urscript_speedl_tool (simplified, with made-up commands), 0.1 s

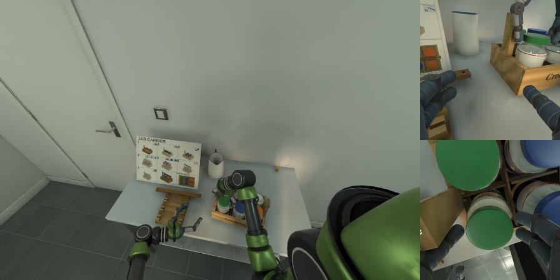R 74 751 392, 0 100 -4, 89 -2 -46, 65, tips 0 -42 146, 12 40 147, -12 40 147. L -91 797 348, 63 21 75, 76 0 -65, 85, tips 0 52 145, 12 -51 147, -12 -51 147. Base. Head -20 41. Camera 878, 0 65 76, 100 0 0

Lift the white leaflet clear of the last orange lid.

right: speedl(in_tool([-0.002, 0.001, -0.072, 0.00, 0.00, 0.00]), a=5)
right: rq_move(122)
right: set_thumb([0.000, 0.000, 0.000])
right: set_index([0.000, 0.000, 0.000])
right: set_middle([0.000, 0.000, 0.000])
left: speedl(in_tool([0.000, 0.000, 0.000, 0.00, 0.00, 0.00]), a=5)
left: rq_move(81)
left: set_thumb([0.000, 0.000, 0.000])
left: set_index([0.000, 0.000, 0.000])
left: set_middle([0.000, 0.000, 0.000])
set_base([0.000, 0.000, 0.00])
set_head([0.00, 0.00])
